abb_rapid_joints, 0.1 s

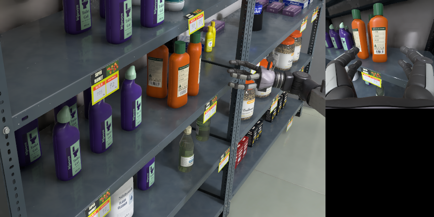R joints 83 139 147 96 -65 -2, 373 -840 887, 94 -32 9, -32 -95 0, 94, tips 19 -55 147, 18 55 147, -18 55 147, -18 -55 147. Torso joints 534. Camera 993 612 1617, -21 -84 -49, -97 23 3
MoveAbsJ [83.2,139.3,147.1,95.8,-64.6,-2.3], vmax, fine, tool0;
g_MoveTo 93.9;
Set_thumb [19.0,-54.9,146.6];
Set_index [18.4,55.0,146.7];
Set_middle [-18.4,55.2,147.0];
Set_ring [-18.4,-55.3,146.9];
Set_torso [534.3];

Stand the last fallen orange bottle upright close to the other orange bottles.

MoveAbsJ [85.3,132.8,140.4,95.6,-66.6,-1.6], vmax, fine, tool0;
g_MoveTo 94.1;
Set_thumb [18.9,-55.0,146.6];
Set_index [18.4,55.5,146.6];
Set_middle [-18.4,56.1,146.8];
Set_ring [-18.4,-55.8,146.9];
